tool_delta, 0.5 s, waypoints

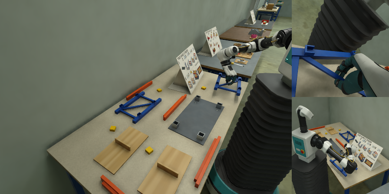R 642 607 1111, 0 100 0, 44 0 -90, 6, tips 15 36 124, 24 57 125, 7 57 125, -10 42 57, -22 42 51. Base. Camera 679, 0 56 83, 100 0 0

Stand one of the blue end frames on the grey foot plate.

R465480489512490513494t503525489i497487495m499488494r500501499l501500500 B500500500
